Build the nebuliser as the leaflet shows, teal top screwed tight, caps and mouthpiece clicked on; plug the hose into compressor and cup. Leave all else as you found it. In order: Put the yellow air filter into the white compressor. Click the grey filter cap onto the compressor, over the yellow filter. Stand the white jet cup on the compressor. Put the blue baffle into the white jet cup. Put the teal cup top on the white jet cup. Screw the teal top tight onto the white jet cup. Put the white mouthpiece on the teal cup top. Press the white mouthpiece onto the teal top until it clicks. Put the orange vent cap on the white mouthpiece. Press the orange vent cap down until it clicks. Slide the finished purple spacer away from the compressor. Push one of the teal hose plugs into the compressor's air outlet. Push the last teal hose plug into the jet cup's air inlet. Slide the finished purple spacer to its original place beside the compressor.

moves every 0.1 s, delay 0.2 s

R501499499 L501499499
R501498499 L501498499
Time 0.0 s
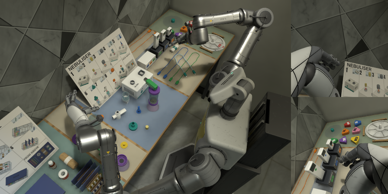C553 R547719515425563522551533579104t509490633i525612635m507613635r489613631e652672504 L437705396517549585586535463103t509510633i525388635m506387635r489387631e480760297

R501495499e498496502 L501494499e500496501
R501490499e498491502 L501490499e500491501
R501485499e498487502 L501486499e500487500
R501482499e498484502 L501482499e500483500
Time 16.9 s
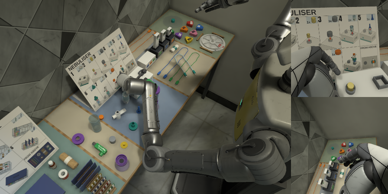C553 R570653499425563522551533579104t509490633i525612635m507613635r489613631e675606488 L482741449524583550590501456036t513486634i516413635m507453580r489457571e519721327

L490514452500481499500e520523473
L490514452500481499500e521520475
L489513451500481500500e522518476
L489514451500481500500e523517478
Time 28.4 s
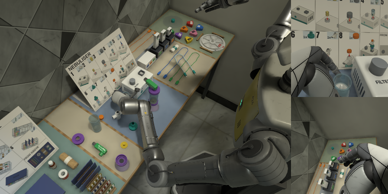C553 R570653499425563522551533579104t509490633i525612635m507613635r489613631e675606488 L476757442528578556589500455029t513483634i516423635m507453580r489457571e521724321

Lt501495500i500505500
L501498499t500499500i500501500
L501492499t501490498i501509498m500500499r500500499
L501483499t501481496i502519495m500500497r500500497
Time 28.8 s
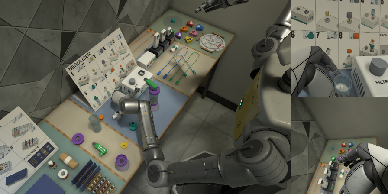C553 R570653499425563522551533579104t509490633i525612635m507613635r489613631e675606488 L476757442528578556589500455024t514480635i516425636m507453580r489457571e521724321

L500469498500501500500t502473493i504526491m500500496e486487497
L500457499500502500500t502475493r500500497e480481497
L501451501500503500500t502473493i504527491m500500497r500500497e480478500
L503450505500503500500t502473493m500500497r500500497e481477505
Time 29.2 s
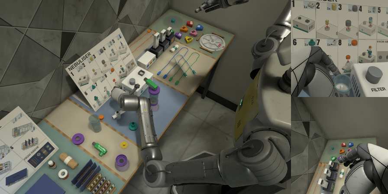C553 R570653499425563522551533579104t509490633i525612635m507613635r489613631e675606488 L476742442528578555589500454021t514478634i518427635m507453576r489457567e517719320

L510457516500504500500t502473493i503526491m500500497r500500497
L517468528500505500500t502473493m500500497r500499497
L522482538500504500500t502473493m500500497r500499497
L525493542500503500500t502473493m500500497
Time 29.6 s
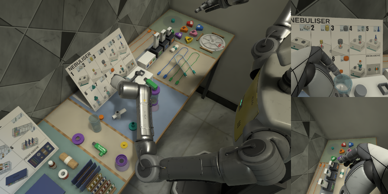C553 R570653499425563522551533579104t509490633i525612635m507613635r489613631e676606488 L480727449531578554586500449021t514478634i517428635m507453572r489456564e511711326

L526498543500503500500t502473493m500499497r500499498
L526499542500503500500t502473493
L525500541501503500500t502473493r500499499e511490538
L522503536501503500500t502473493r500498499
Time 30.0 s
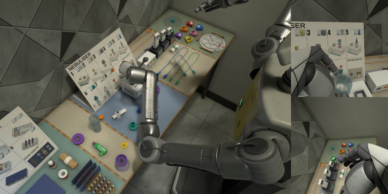C553 R570653499425563522551533579104t509490633i525612635m507613635r489613631e675606488 L493726471535579551583499444022t514478634i517428635m507452568r489455561e515708343

L514508522t502473493
L506511507t502473493
L501508499t502473493
L500502498t502473493
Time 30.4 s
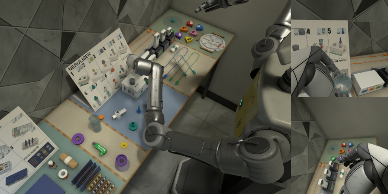C553 R570653499425563522551533579104t509490633i525612635m507613635r489613631e675606488 L498730480536578551582499443022t514478634i517428635m507452568r489453560e519707353

Lt502473493
Lt502473493
L501499499t502473493
L501500499499501499500t502473493
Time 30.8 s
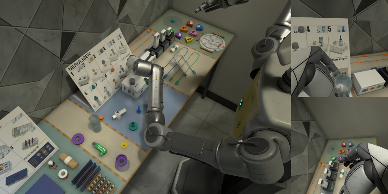C553 R570653499425563522551533579104t509490633i525612635m507613635r489613631e675606488 L498730480536578551582500443022t514478634i517428635m507452568r489453560e519707353

L501501500498502499500t502473493
L501502499t502473493
L500504499t502473493
L500505498t502473493
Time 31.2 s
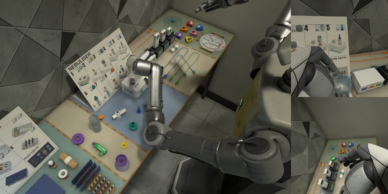C553 R570653499425563522551533579104t509490633i525612635m507613635r489613631e675606488 L498731480538579549581498441022t514478634i517428635m507452568r489453560e519706353

L501504498t502473493
L501504498t502473493
L501505499t502473493
L501505499t502473493
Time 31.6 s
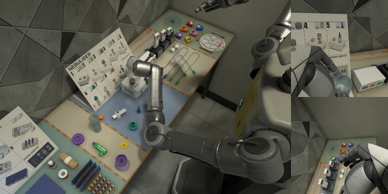C553 R570653499425563522551533579104t509490633i525612635m507613635r489613631e675606488 L498734480538579549581498441022t514478634i517428635m507452568r489453560e519707353

L500504499t502473493
L500503498t502473493
L501502498t502473493
Lt502473493
